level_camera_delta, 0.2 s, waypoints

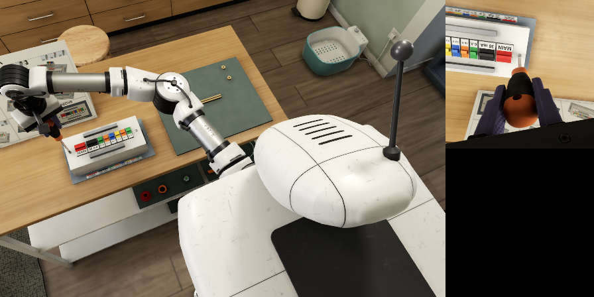R -439 875 478, -2 100 1, -70 -1 -71, 31. Base. Camera 1118, 7 89 44, 100 -8 0

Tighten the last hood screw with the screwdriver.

R499504498500547500490 B500500500
